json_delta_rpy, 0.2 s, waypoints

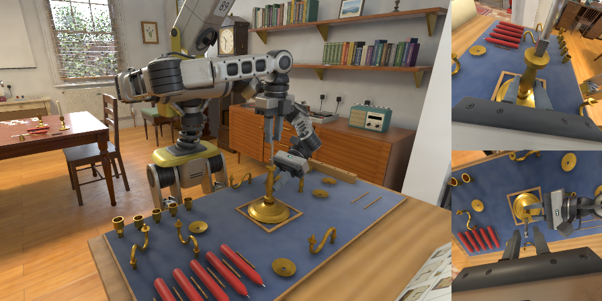R 420 67 1087, 0 -1 -100, -5 100 -1, 26. L 419 73 930, 5 -86 -51, -100 -5 -1, 28. Base. Camera 941 -453 1316, -78 52 -35, 56 83 -1

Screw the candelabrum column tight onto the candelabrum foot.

{"right": {"position": {"x": -0.1, "y": -1.3, "z": -29.1}, "rotation": {"roll": 0.2, "pitch": 0.0, "yaw": 0.0}, "grip": 0.22}, "left": {"position": {"x": 0.5, "y": -0.2, "z": 0.5}, "rotation": {"roll": -0.1, "pitch": -0.2, "yaw": 0.1}, "grip": 0.01}}
